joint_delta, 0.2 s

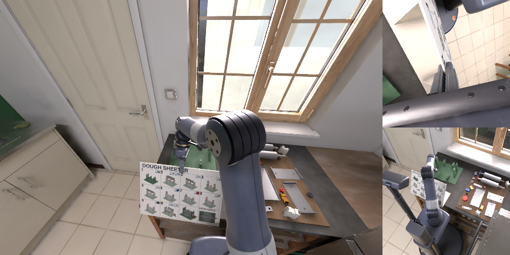R joints -30 37 78 14 89 118, 381 245 256, -46 1 -89, -89 3 46, 3. Torso joints 559. Base. Camera 27 163 798, 78 8 -61, 10 -99 0

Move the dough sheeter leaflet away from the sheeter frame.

R500500500500501501538 B500500500
